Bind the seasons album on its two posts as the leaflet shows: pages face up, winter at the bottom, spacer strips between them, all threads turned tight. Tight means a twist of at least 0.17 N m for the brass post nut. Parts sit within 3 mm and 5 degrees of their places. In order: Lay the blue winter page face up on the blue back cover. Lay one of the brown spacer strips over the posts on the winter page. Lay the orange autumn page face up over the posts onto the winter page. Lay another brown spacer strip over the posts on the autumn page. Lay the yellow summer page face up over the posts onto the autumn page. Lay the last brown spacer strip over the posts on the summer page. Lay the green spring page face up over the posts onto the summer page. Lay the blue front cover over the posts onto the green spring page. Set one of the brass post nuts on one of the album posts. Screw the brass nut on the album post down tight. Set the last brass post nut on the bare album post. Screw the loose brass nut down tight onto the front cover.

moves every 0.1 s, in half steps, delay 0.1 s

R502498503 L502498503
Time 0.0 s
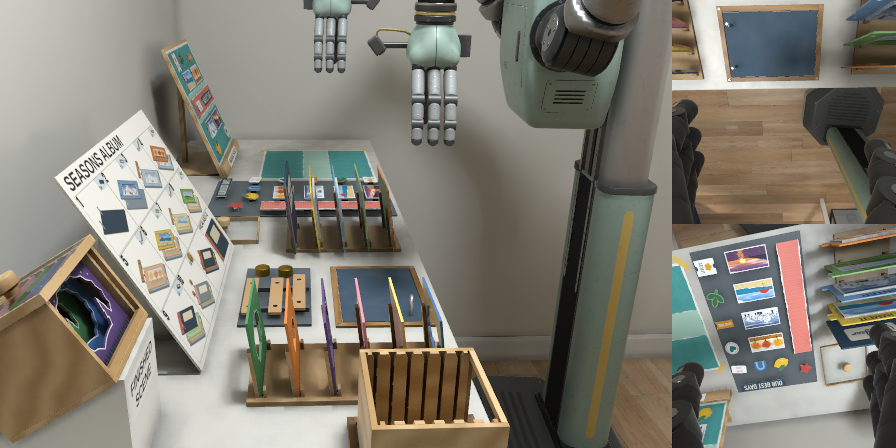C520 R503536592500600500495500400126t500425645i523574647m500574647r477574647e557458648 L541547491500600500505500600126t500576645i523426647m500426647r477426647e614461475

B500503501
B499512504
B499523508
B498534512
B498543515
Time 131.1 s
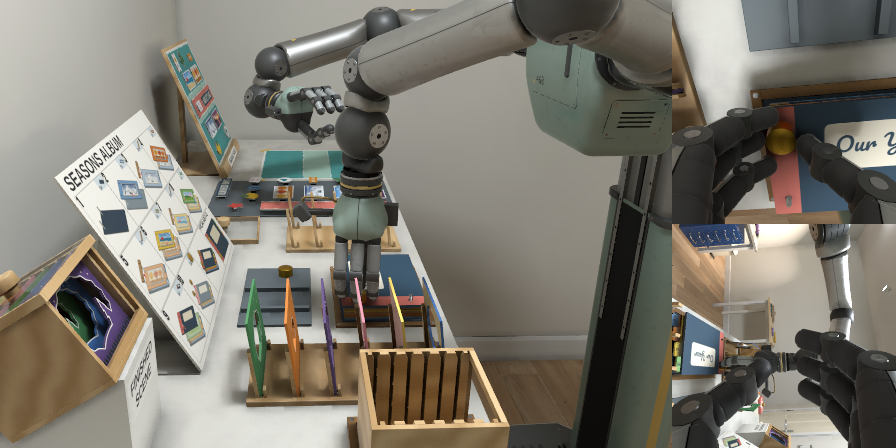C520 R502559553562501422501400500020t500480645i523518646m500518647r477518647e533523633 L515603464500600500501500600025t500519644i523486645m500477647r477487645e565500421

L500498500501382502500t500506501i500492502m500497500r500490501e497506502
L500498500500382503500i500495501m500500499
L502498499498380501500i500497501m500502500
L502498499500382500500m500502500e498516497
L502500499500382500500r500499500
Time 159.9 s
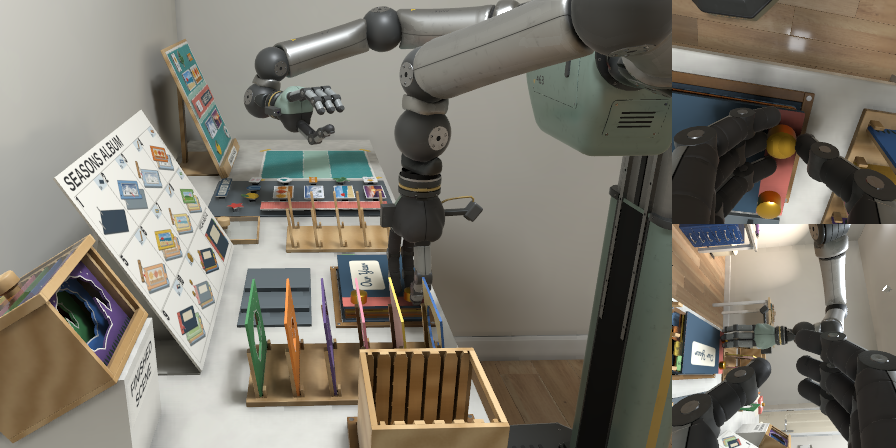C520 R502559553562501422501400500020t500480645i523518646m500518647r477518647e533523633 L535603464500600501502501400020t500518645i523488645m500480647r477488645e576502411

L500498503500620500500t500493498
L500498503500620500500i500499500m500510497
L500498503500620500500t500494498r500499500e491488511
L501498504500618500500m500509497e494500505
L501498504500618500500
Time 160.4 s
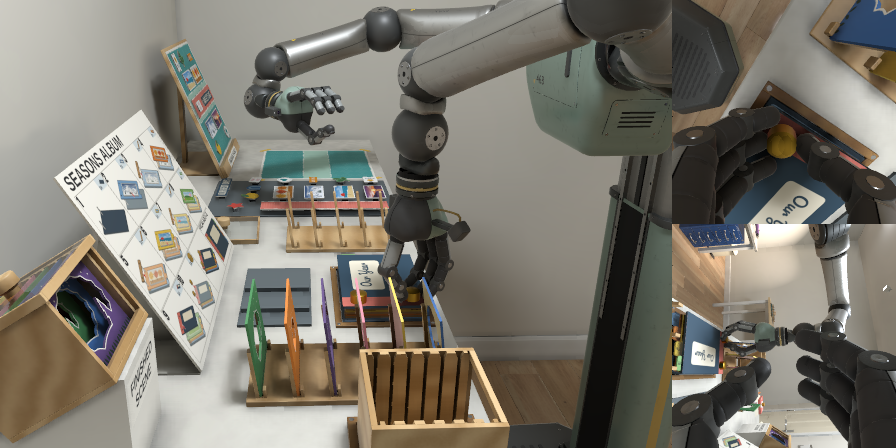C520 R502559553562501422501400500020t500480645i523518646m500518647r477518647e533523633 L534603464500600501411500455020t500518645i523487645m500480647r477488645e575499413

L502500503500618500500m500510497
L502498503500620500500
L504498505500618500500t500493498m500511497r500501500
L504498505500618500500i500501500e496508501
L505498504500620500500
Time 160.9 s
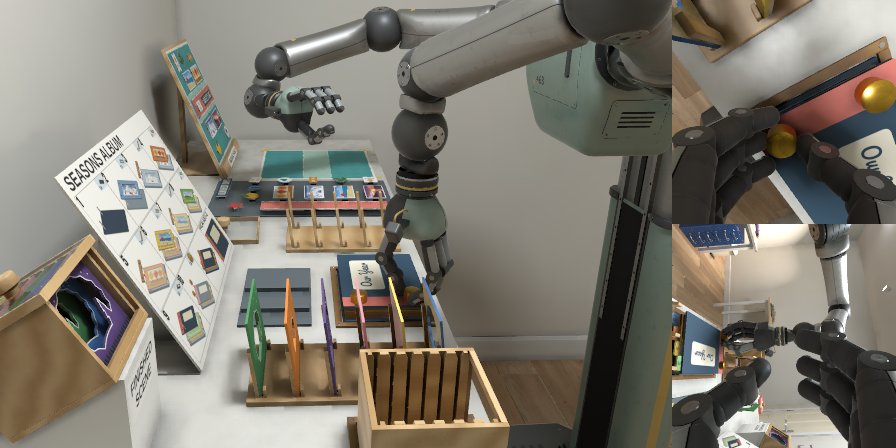C520 R502559553562501422501400500020t500480645i523518646m500518647r477518647e533523633 L534603465500600500420500560020t500518645i523487645m500480647r477487645e574499413

L504498502500620500500t500495498m500509497
L506498501500618500500t500498499i500499500m500503499
L506498501500620500500t500501500m500499500r500499500
L506498501500620500500i500498500
L504498499500604500500t500501500i500498500m500499500r500498500e500506497
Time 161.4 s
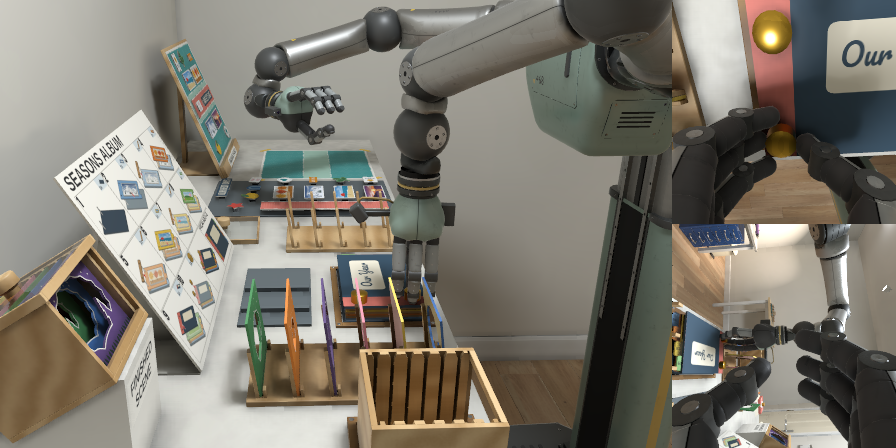C520 R502559553562501422501400500020t500480645i523518646m500518647r477518647e533523633 L535603465500600500520500598022t500519645i523487645m500478647r477488645e575499413

L503498500500520500500t500501500i500498500r500498500
L500498500500430500500t500503500i500496500m500497500r500496500
L498500501500388500500t500508500i500492501m500494500r500492501e496508501
L498498501500382500500t500507499i500492501m500495499r500491501
L500496500500380500500i500493501m500498499
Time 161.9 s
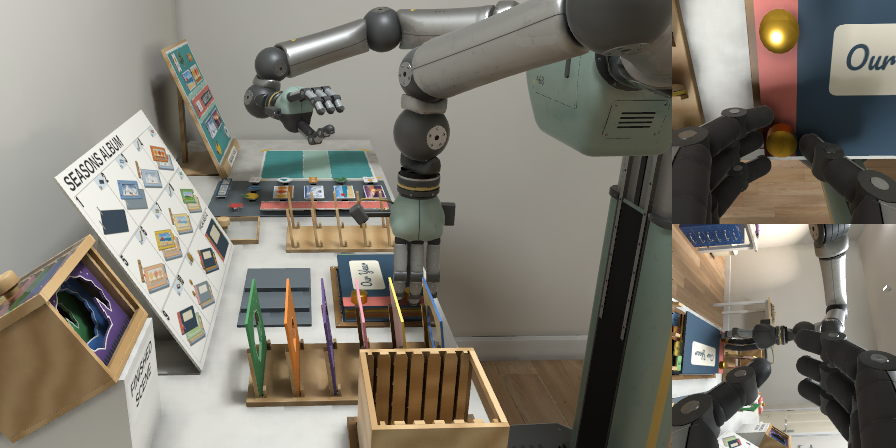C520 R502559553562501422501400500020t500480645i523518646m500518647r477518647e533523633 L535603465500600501492499600031t500523645i523481645m500474647r477482646e575502412

L500498500500382500500t500502500m500501500e497506500
L502498499500382500500m500502500e497498502
L500498500498380501500m500502500r500498500
L502498499498382501500e499504498
L500498497500382500500
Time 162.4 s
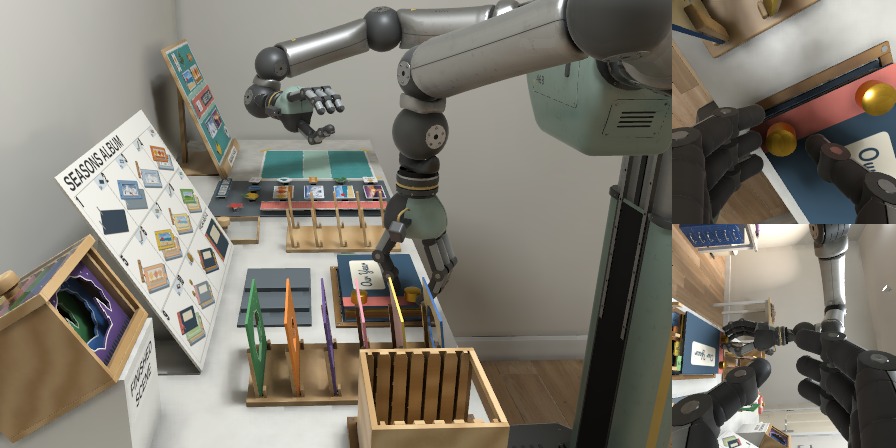C520 R502559553562501422501400500020t500480645i523518646m500518647r477518647e533523633 L535603465500600500407500536034t500526645i523476646m500475647r477476646e575503411

L502498499500380500500
L504498499500382500500e500506497
L504496499500382500500
L503496500500382500500
L503498500500380500500e499508498
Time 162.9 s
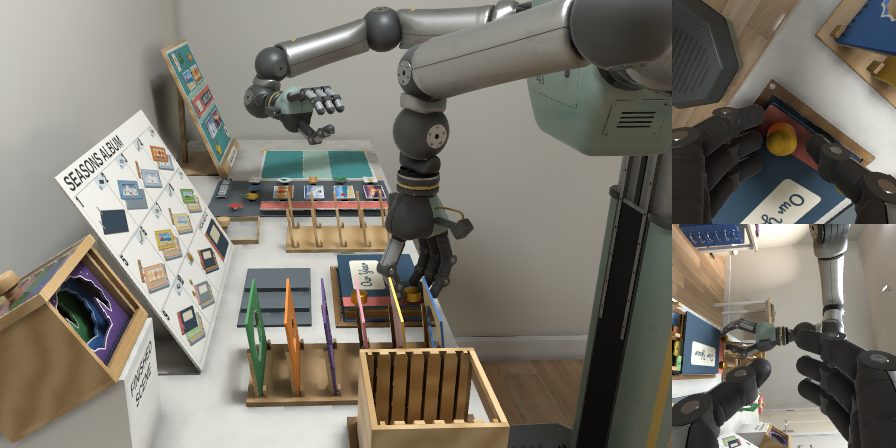C520 R502559553562501422501400500020t500480645i523518646m500518647r477518647e533523633 L535603464500600501427500432034t500526645i523476646m500475647r477475646e576505410

L504498499500382500500
L504498499500380500500
L504498499500380500500e500496500
L504498502500382500500
L504498502500380500500t500497500i500501501m500502500r500501501e497500502
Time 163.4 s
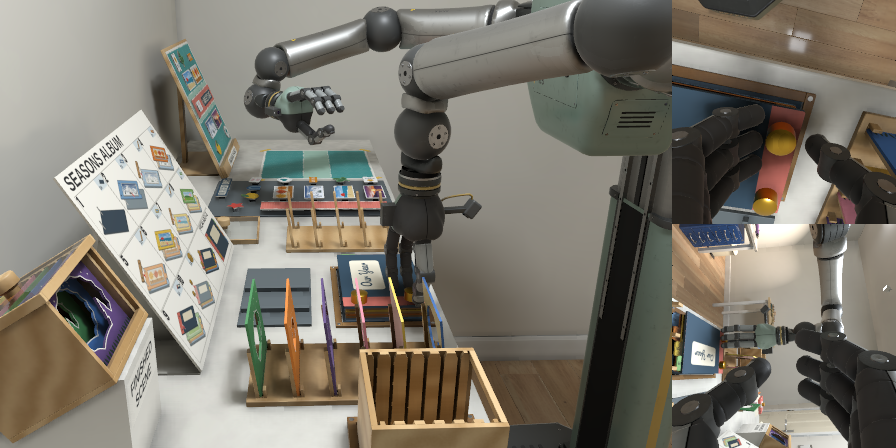C520 R502559553562501422501400500020t500480645i523518646m500518647r477518647e533523633 L535603464500600501529501404034t500526645i523476646m500475647r477475646e577507410

L504500502500380500500t500494500i500504501m500505500r500504501e497492502
L504498502500380500500m500505500e495486506
L502498503500380500500t500494500i500506500m500505500r500506500
L502498503500390500500t500495500i500506500m500502500r500506500
L503498500500432500500t500498499i500502499r500502499
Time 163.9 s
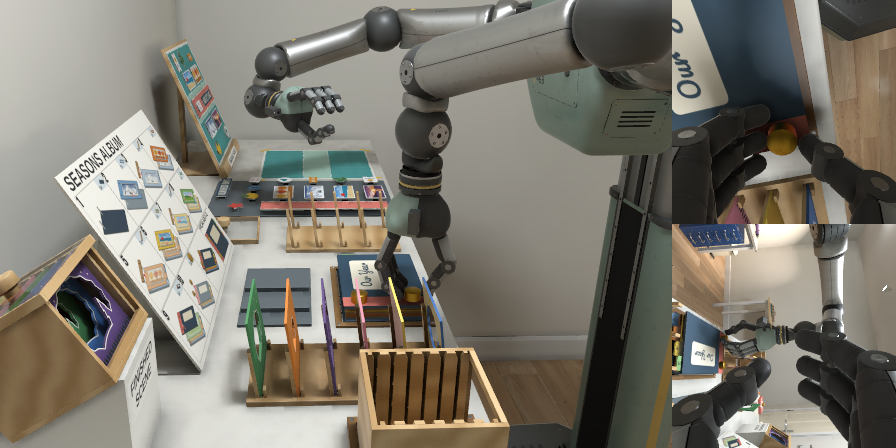C520 R502559553562501422501400500020t500480645i523518646m500518647r477518647e533523633 L535603465500600501599500484023t500520645i523481647m500479647r477480647e576505410

L503498500500474500500t500496498i500501499m500503499r500502499
Lt500493497i500502498m500505498r500502498
Lt500492497m500506498r500503499
L503498500500510500500t500492497i500504499m500507498r500503499e495494506
L502498499500550500500m500508498e496490505
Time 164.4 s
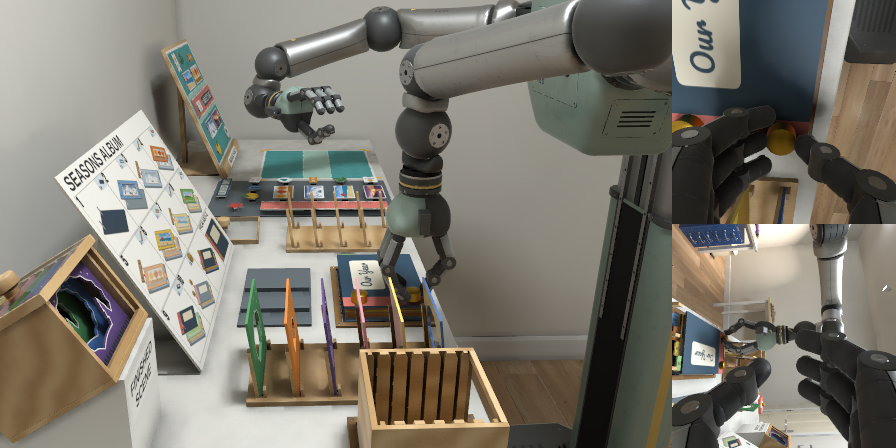C520 R502559553562501422501400500020t500480645i523518646m500518647r477518647e533523633 L536603465500600501600500504020t500517644i523484645m500479647r477484645e576507410

L502498499500594500500i500502500
L500498500500616500500t500494498r500501500
L499498498500618500500r500501500e497490502
L500498500501620502500
L500498500501618502500m500509498e498490504
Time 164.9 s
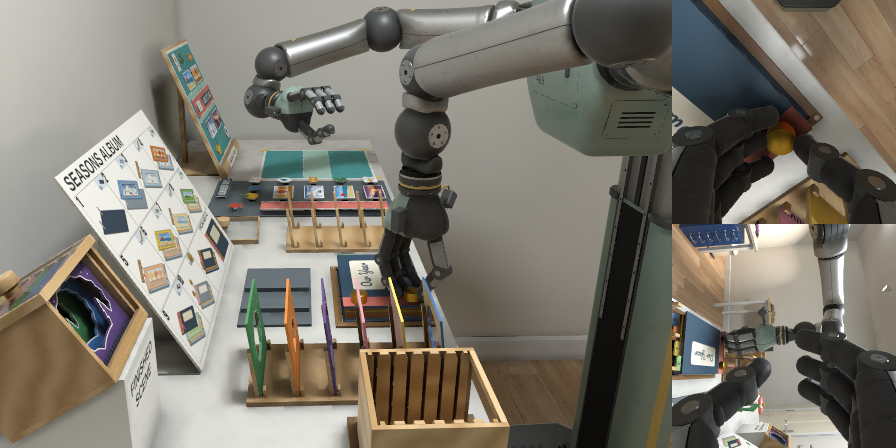C520 R502559553562501422501400500020t500480645i523518646m500518647r477518647e533523633 L535603464500600501564501423020t500517644i523487645m500479647r477486645e576504410

L500500500500618500500
L498498501498618501500i500501500
L500498503498618501500m500509497r500501500e491488509
L501498502500620500500
L501498502500618500500t500493498
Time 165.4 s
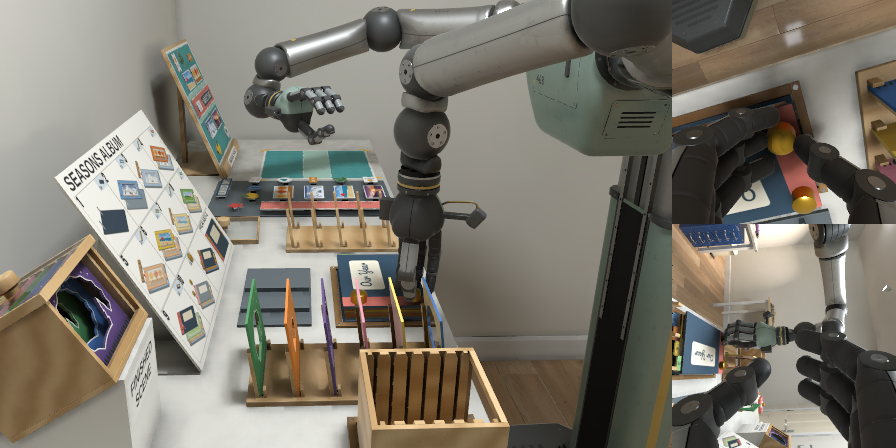C520 R502559553562501422501400500020t500480645i523518646m500518647r477518647e533523633 L535603464500600501459500409019t500517644i523487645m500480647r477487645e576502411

L501500502500620500500e493490507
L502500503500618500500
L502498503500620500500
L502498503500620500500e493488510
L502500503500620500500e491496509
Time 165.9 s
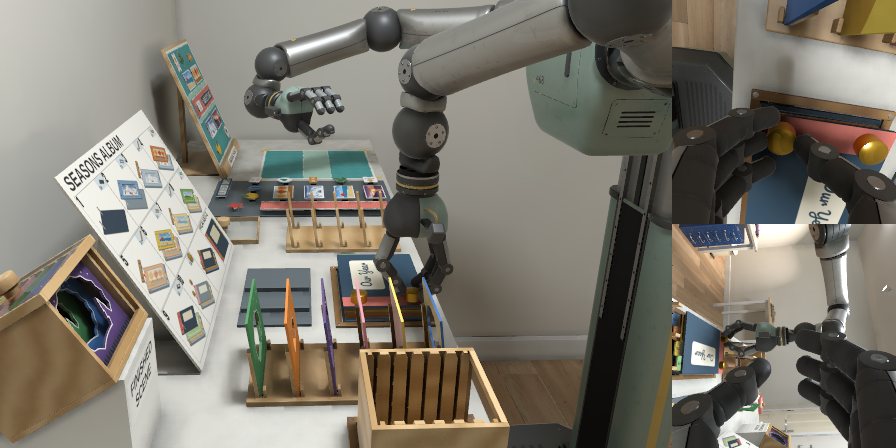C520 R502559553562501422501400500020t500480645i523518646m500518647r477518647e533523633 L534603465500600501400500498019t500517644i523488645m500480647r477487645e575500412

L504500502500620500500
L504500502500618500500
L504498502500618500500
L506498501500618500500t500495499m500507498
L506500501500618500500t500498499m500503499e497508500
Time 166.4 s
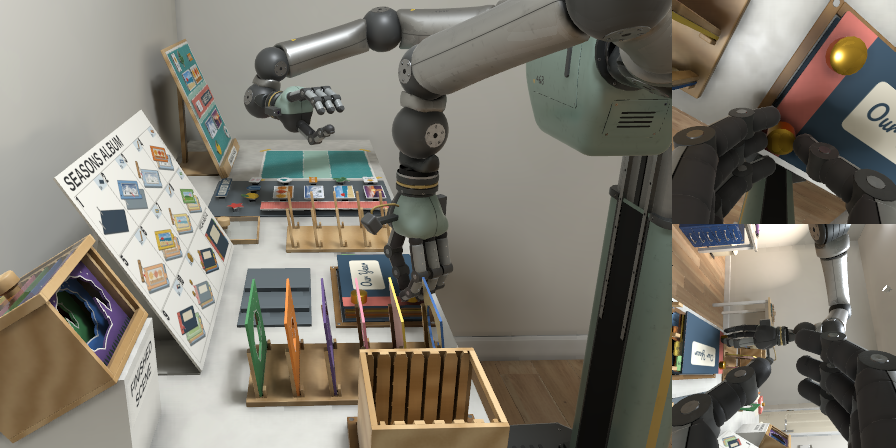C520 R502559553562501422501400500020t500480645i523518646m500518647r477518647e533523633 L535603465500600501455499589019t500516644i523488645m500479647r477487645e575498413

L506500501500618500500t500501500m500499500
L504500499500620500500i500499500r500499500
L504498499500604500500t500501500i500498500m500499500r500498500
L503498500500520500500t500501500m500499500
L500498500500430500500t500503500i500496500m500497500r500496500
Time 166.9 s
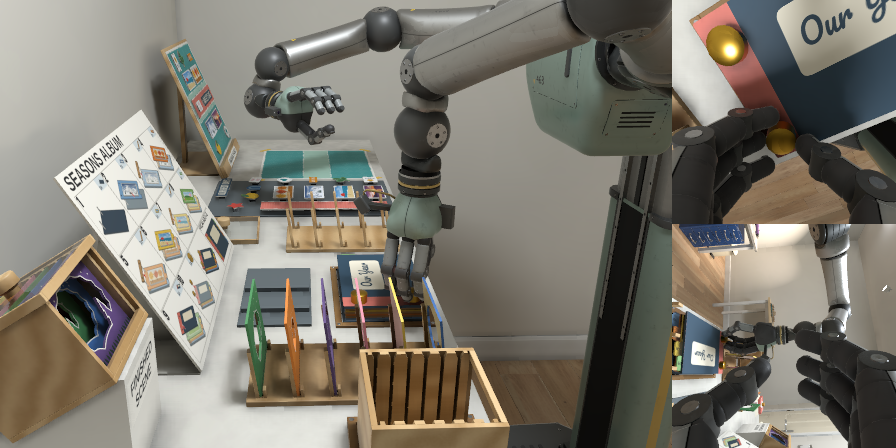C520 R502559553562501422501400500020t500480645i523518646m500518647r477518647e533523633 L535603465500600501548499587023t500518644i523487645m500478647r477486645e575499413

L500500500500388500500t500507500i500492501m500495500r500492501
L498498501500382503500t500507500i500491501m500496499r500492501e497510500
L498498501498382501500i500493501m500499499r500493501
L500498500500380500500m500501500
L500500500500380500500m500502500e497506500
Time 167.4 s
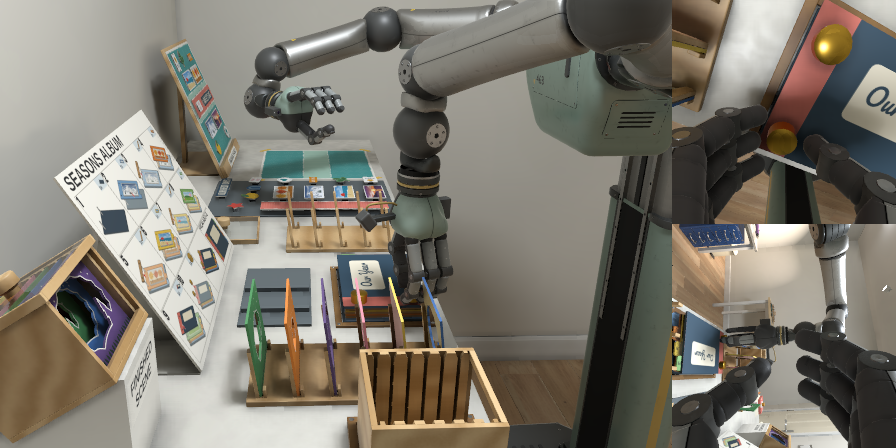C520 R502559553562501422501400500020t500480645i523518646m500518647r477518647e533523633 L535603465500600500450500586034t500525645i523478646m500474646r477477646e575501412

L502498499500382500500i500498500e498496501
L502498499500380500500
L502498499500380500500e497506502
L502500499500382500500
L502498499498382501500
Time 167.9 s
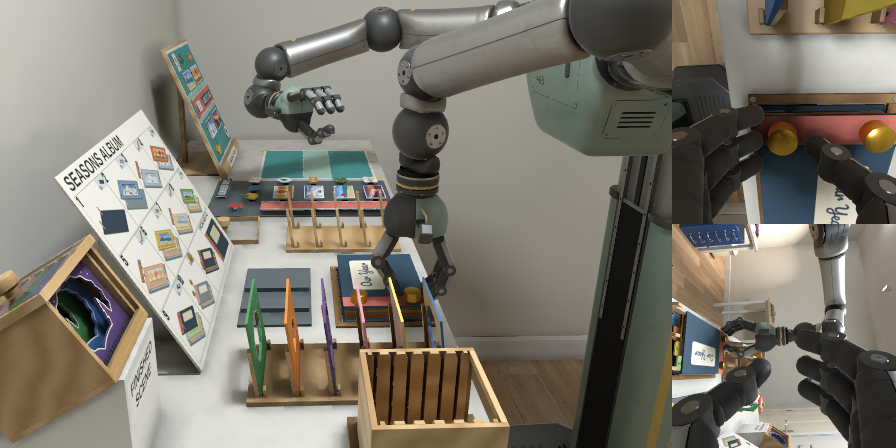C520 R502559553562501422501400500020t500480645i523518646m500518647r477518647e533523633 L535603465500600501400500492033t500526645i523475646m500475647r477476646e576503411

L503498498500382500500e497508502
L504498499500380500500
L503498500500380500500
L504500502500380500500e499506498
L504500502500380500500
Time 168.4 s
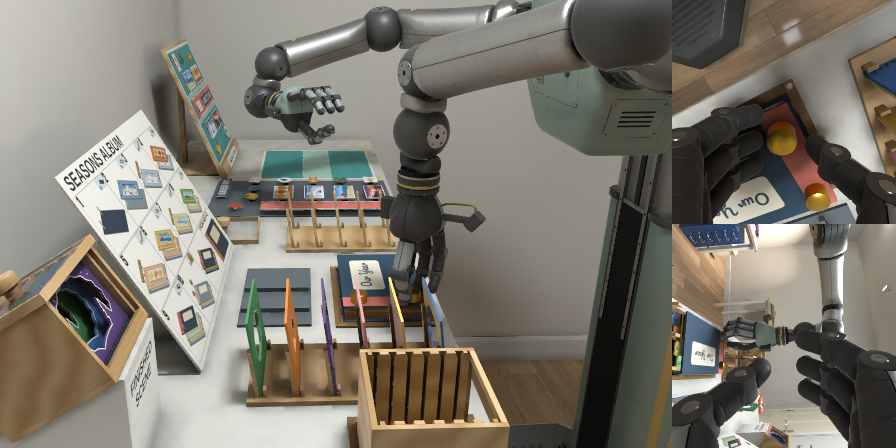C520 R502559553562501422501400500020t500480645i523518646m500518647r477518647e533523633 L535603464500600501464501407033t500526645i523475646m500475647r477476646e576506410

L504498502500382500500
L504498499500382500500e500510497
L504498499500382500500t500499500i500501500m500502500r500501500e498496501
L504498502500382500500t500496500i500504500m500505500r500504500
L502498503500382500500i500508500m500505500e495502504
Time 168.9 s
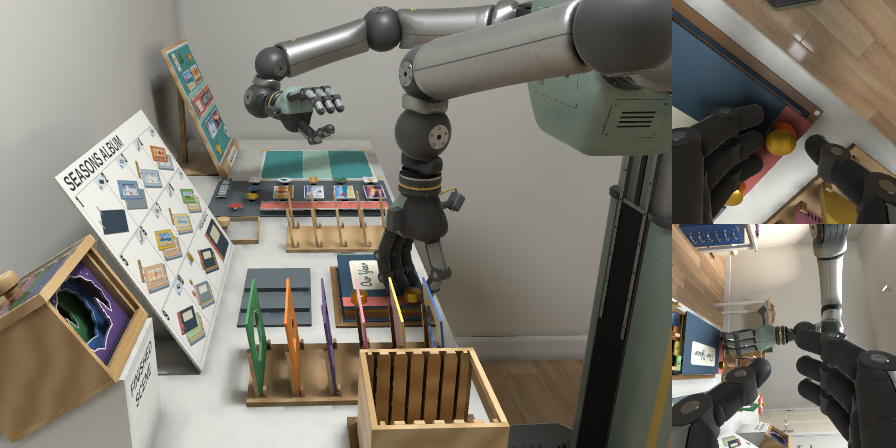C520 R502559553562501422501400500020t500480645i523518646m500518647r477518647e533523633 L535603464500600501568501427032t500526645i523476646m500476647r477476646e577507410

L502498503500382500500t500496500i500504500m500505500r500504500
L502498503500388500500t500496501i500504501m500500499r500504501
L503500500500432500500t500496501i500504501m500499500r500504501
L503498500500476500500t500496500r500504500
L503498500t500498499i500500499m500503500r500500499
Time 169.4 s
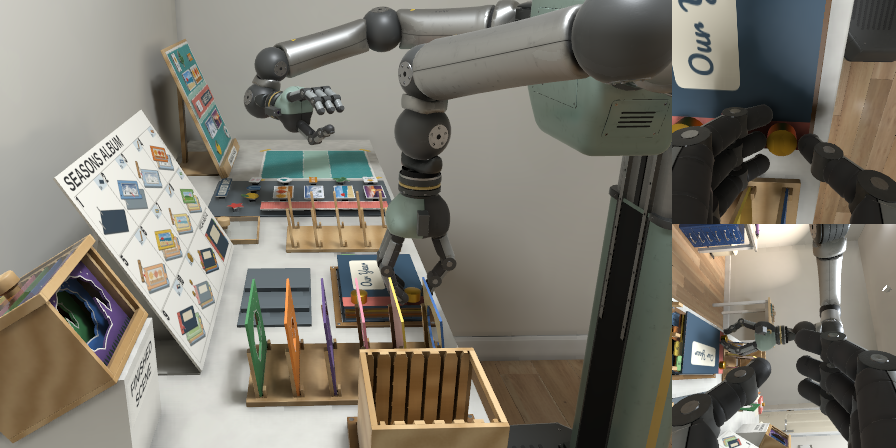C520 R502559553562501422501400500020t500480645i523518646m500518647r477518647e533523633 L535603465500600501600500504024t500520645i523483647m500478647r477482647e576508409

Lt500494498i500503499m500507499r500503499
L503498500498510501500t500491496i500504498m500509498r500505498
L503498500498550501500t500491497e497490502
L502498499500594500500i500503499
L500498500500614500500m500509498
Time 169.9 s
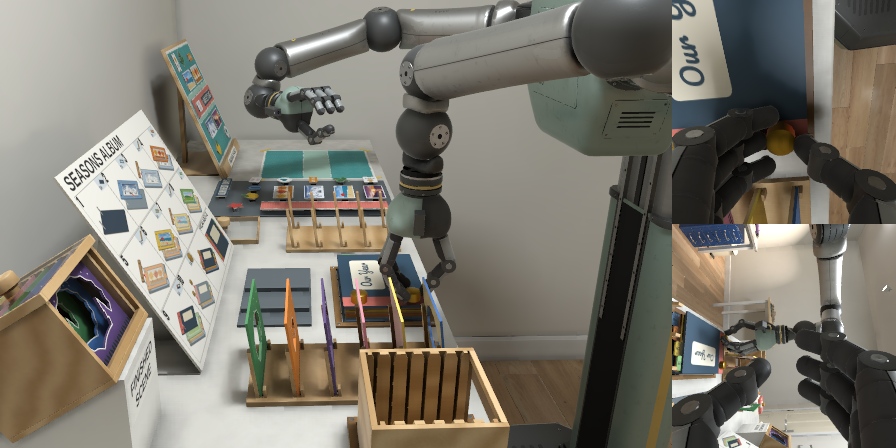C520 R502559553562501422501400500020t500480645i523518646m500518647r477518647e533523633 L536603465500600500598500479020t500517644i523487645m500479647r477488645e576508410

L500500500500618500500e497492502
L500498500500620500500
L500498500500620500500e495490506
L498500501500620500500
L498498501500620500500
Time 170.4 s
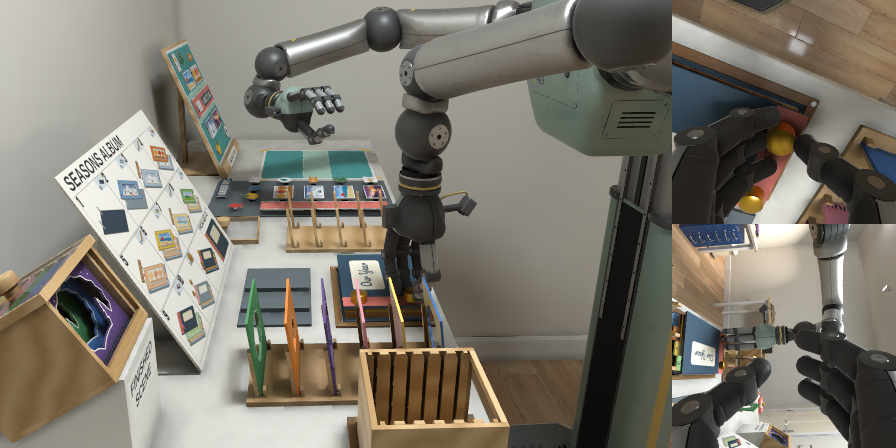C520 R502559553562501422501400500020t500480645i523518646m500518647r477518647e533523633 L535603464500600501525501403020t500517644i523488645m500479647r477488645e576506410

L501498502500618500500e493490507
L500500503500620500500
L500500503500620500500
L502498503500620500500e495490506
L502498503500620500500
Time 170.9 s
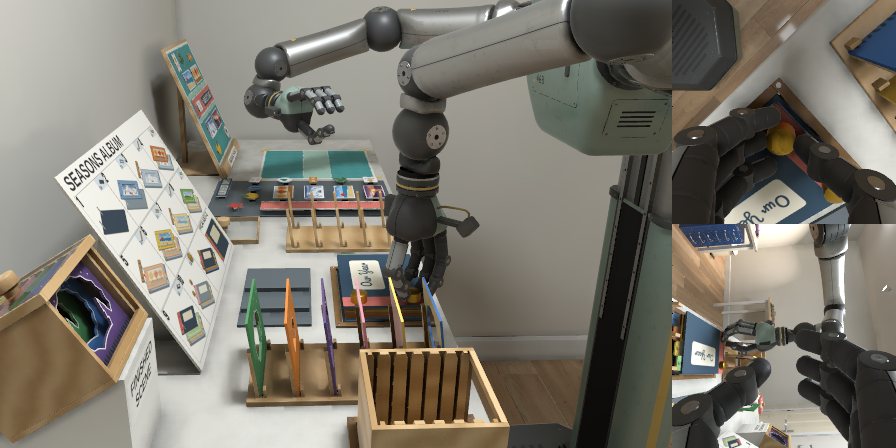C520 R502559553562501422501400500020t500480645i523518646m500518647r477518647e533523633 L534603464500600501424501436020t500517644i523488645m500479647r477488645e576504411

L502498503500620500500
L502500503500618500500e493488507
L502500503500618500500
L504498502498618501500
L504498502500618500500e495490506
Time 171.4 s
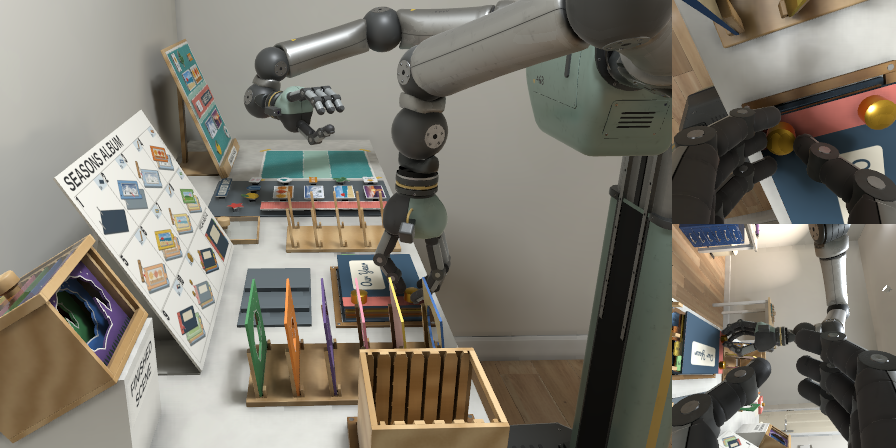C520 R502559553562501422501400500020t500480645i523518646m500518647r477518647e533523633 L534603465500600501409500542020t500517644i523488645m500479647r477488645e575500412

L504500502500618500500
L504500502500618500500t500495498m500507498
L504498499500618500500t500498499m500503499
L504498499500620500500t500501500m500499500
L504500499500618500500i500499500r500499500e501512494
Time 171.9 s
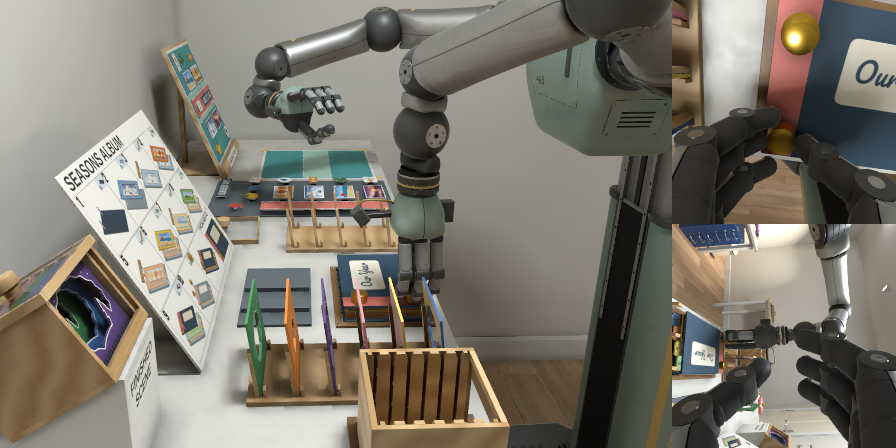C520 R502559553562501422501400500020t500480645i523518646m500518647r477518647e533523633 L535603465500600501497499600021t500517644i523488645m500479647r477488645e575498413

L504500499500602500500t500501500i500498500m500499500r500498500
L503500500500520500500t500501500m500499500
L498498501500432500500t500503500i500496500m500497500r500496500
L500498500500390500500t500507500i500491501m500495500r500492501
L500498500500382500500t500508500i500491501m500497499r500491501e499506498
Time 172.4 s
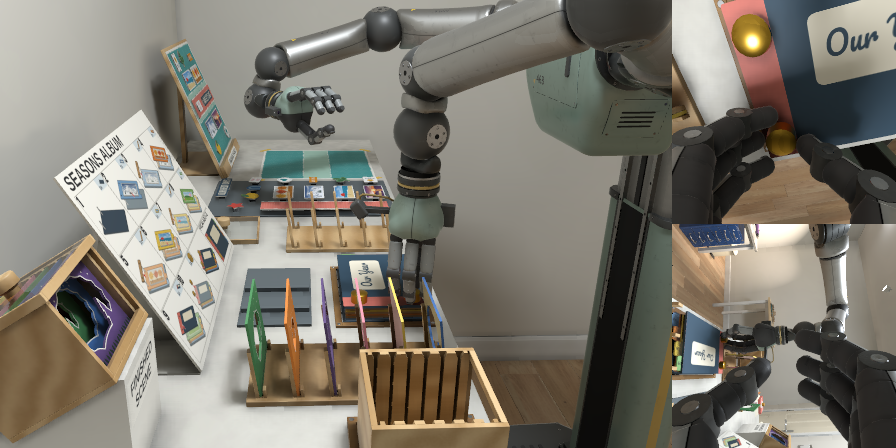C520 R502559553562501422501400500020t500480645i523518646m500518647r477518647e533523633 L535603465500600501514499599026t500520644i523485645m500476648r477485645e575501412

L500498500500382500500t500505500i500493501m500500499r500492501
L498498501498382501500i500496501r500495501
L500498500498382501500i500497501e495500504
L502498499500382500500
L502498499500380500500i500499500e499504498
